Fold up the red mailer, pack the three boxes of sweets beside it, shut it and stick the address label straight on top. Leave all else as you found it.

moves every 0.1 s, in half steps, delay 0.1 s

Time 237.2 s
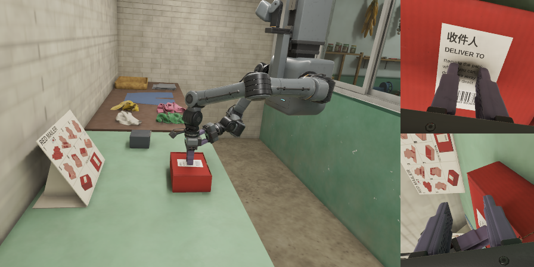C519 R496630592418535455535593508041e561621698 L496642550500600500487500599024e554544516

R435490548504496486507 L511474503
R444490542502496490500 L530470503
R459494532500496492500 L547480504
R479498516 L544502504
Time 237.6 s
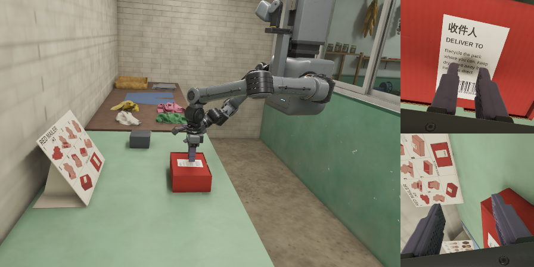C519 R482628602422543454543590511060e556612711 L499638551500600500487500599024e556541513

L528520504
R500500500501500499500 L515524502
L504518502
L500514500
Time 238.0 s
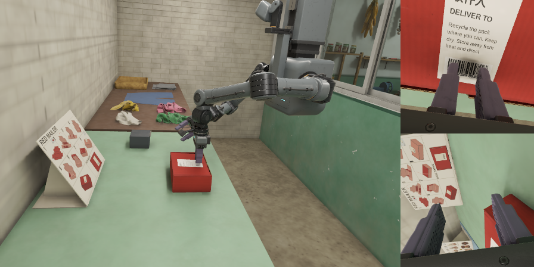C519 R479627604424545453545588512060e555610713 L506640552500600500487500599024e558542509

L500514500
hold
hold
hold
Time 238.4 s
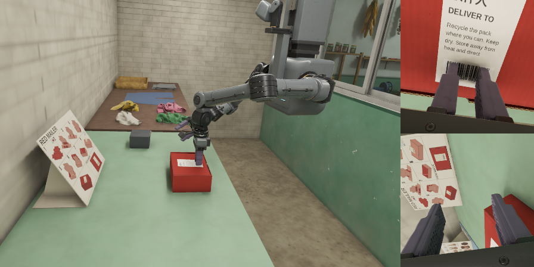C519 R479627604424545453546588512060e555610713 L506642552500600500487500599024e558544509

L500484500
L501462499500500500504
L502450487
L504452472500500500515e517462482
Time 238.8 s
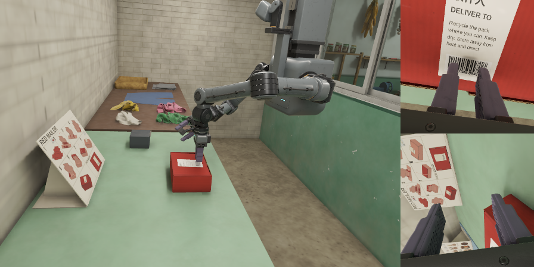C519 R479627604424545453546588512060e555610713 L506637551500600500487500599024e559541509

L507458445e527450473
L510464424500500500512e536456462
L512468414
L512470414501500499512
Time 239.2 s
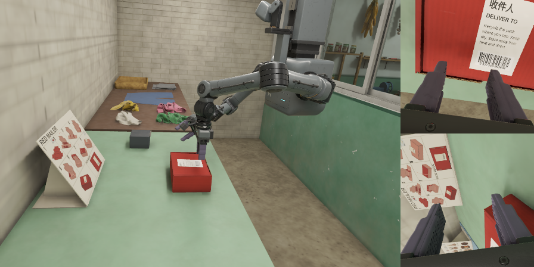C519 R479627604424545453546588512060e555610713 L508628538500600500487500599051e565532503

R500502500 L512470414
L510468418500500500506
L509474430
L506480446
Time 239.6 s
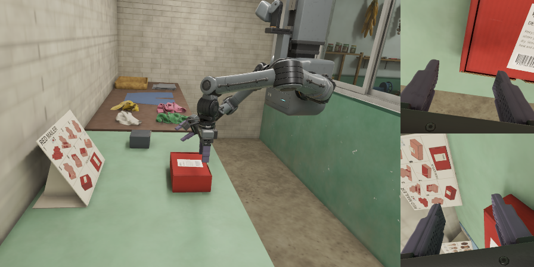C519 R479627604424545453546588512060e555610713 L510621520500600501486499599069e574529493

L503490470
hold
hold
hold
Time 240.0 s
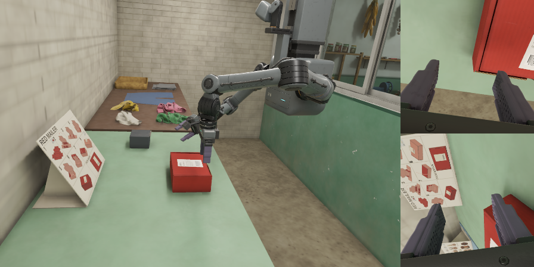C519 R479627604424545453546588512060e555610713 L511620515500600501487499599069e577528491

hold
hold
hold
hold
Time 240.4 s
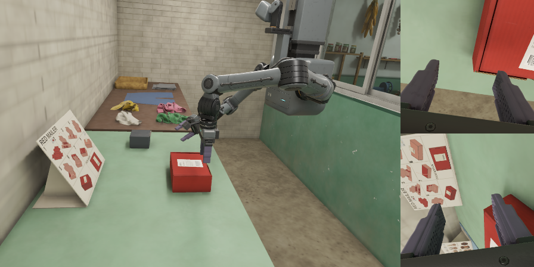C519 R479627604424545453546588512060e555610713 L511620515500600500486500599069e577528491

hold
hold
hold
hold
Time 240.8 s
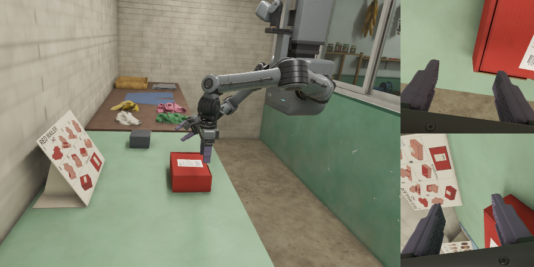C519 R479627604424545453546588512060e555610713 L511620515500600500486500599069e577528491

done
